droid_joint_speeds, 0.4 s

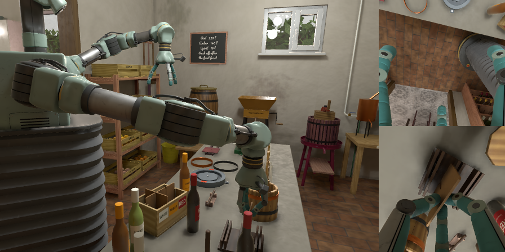R joints 76 41 -93 63 -120 89 42, 591 -364 112, 0 0 -100, -69 72 -1, 7, tips 0 -11 147, 10 6 147, -10 6 147. L joints 122 39 -106 77 -111 125 -97, 540 285 474, 0 0 -100, 0 -100 0, 142, tips 0 82 147, 71 -41 147, -71 -41 147. Torso joints 411. Base. Camera 124 -932 536, 40 89 -22, 91 -41 2

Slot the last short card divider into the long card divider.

[0.08, 0.03, -0.02, 0.06, 0.00, 0.07, 0.00, 1.00, 0.000, 0.031, -0.016, -0.036, -0.022, -0.022, 0.032, -0.018, -0.022, 0.00, 0.00, 0.00, 0.00, 0.00, 0.00, 0.00, 0.00, 0.000, 0.000, 0.000, 0.000, 0.000, 0.000, 0.000, 0.000, 0.000, 0.000, 0.000, 0.000, 0.000]
